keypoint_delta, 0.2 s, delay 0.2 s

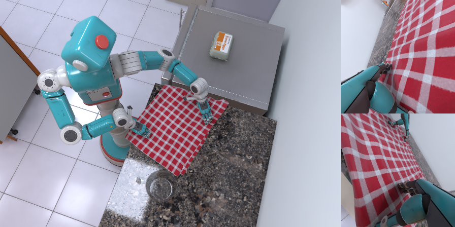R -103 1201 374, -3 100 1, 96 3 -26, 63, tips 10 -8 81, 14 69 82, 2 67 83, -8 70 80, -18 69 67. L 180 1215 465, 5 100 2, -37 0 93, 63, tips 10 25 69, 14 -88 70, 3 -88 71, -8 -88 68, -20 -83 54. Camera 2122, 2 93 36, 100 -3 0

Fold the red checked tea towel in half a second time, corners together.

R490502539507499516488502493t500501500i500500500m501496501r500500500l500500500 L501502487516499505485501496t500500501i500501500m502502502r500500500l500500500
